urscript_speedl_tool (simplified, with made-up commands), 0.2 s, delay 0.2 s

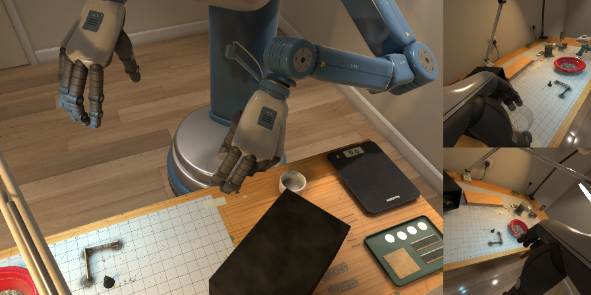R -229 517 629, 0 100 0, -40 0 -91, 136, tips 21 -15 175, 30 148 177, 6 149 178, -18 150 173, -40 147 146. L 7 635 527, -42 90 2, 9 2 100, 60, tips 23 -25 176, 34 -106 178, 9 -106 178, -15 -59 82, -31 -59 75. Camera 814, 1 73 68, 100 -1 0

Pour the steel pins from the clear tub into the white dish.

right: speedl(in_tool([0.000, 0.000, 0.000, 0.00, 0.00, 0.00]), a=5)
right: rq_move(0)
right: set_thumb([0.000, 0.000, 0.000])
right: set_index([0.000, 0.000, 0.000])
right: set_middle([0.000, 0.000, 0.000])
right: set_ring([0.000, 0.000, 0.000])
right: set_little([0.000, 0.000, 0.000])
left: speedl(in_tool([-0.200, 0.122, -0.030, -0.10, -0.61, 0.39]), a=5)
left: rq_move(171)
left: set_thumb([-0.007, 0.001, 0.004])
left: set_index([0.000, 0.000, 0.000])
left: set_middle([0.000, 0.000, 0.000])
left: set_ring([0.000, 0.000, 0.000])
left: set_little([0.000, 0.000, 0.000])
